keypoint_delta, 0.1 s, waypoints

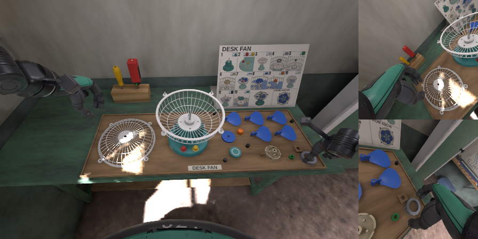R 508 546 284, -1 100 0, 84 0 54, 66, tips 15 6 125, 24 87 126, 7 87 125, -10 40 66, -22 39 60. L -253 336 322, 0 100 0, -22 0 -98, 23, tips 15 -28 124, 24 -66 125, 7 -65 126, -10 -40 66, -21 -39 60. Base. Head 0 49. Camera 1426, 0 77 64, 100 0 0

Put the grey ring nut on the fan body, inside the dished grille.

R502502501497500497506499501t500501500i500500500m500499500r500500499l500500500 L500500500501500503498501495t500500500m500500500r500499500l500500499 B500500500 E501497
